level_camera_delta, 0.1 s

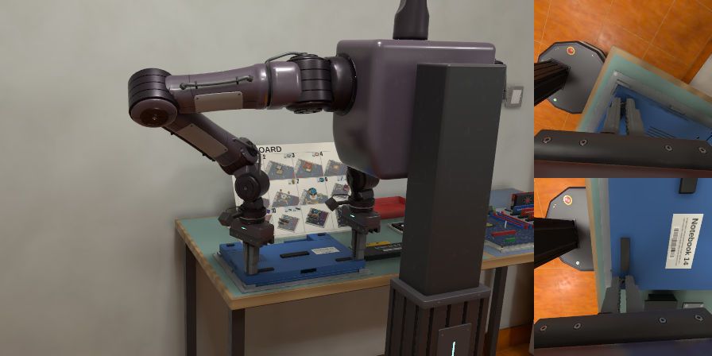R 252 524 1326, 0 100 0, -45 0 90, 7. L -27 524 1216, 0 100 0, -69 0 73, 7. Base. Camera 570, 1 24 97, 100 -2 0

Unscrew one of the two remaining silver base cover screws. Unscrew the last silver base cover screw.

R499500500500461500510 L501501500500461500515 B500500500
